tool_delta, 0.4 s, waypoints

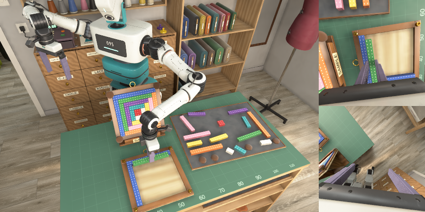R -506 596 898, 0 100 0, -87 0 49, 128. L -44 874 589, -1 100 0, 32 0 -95, 23. Base. Camera 939, 0 68 74, 100 0 0

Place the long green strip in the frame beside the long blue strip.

R499500499 L499500503500500500477 B500500500
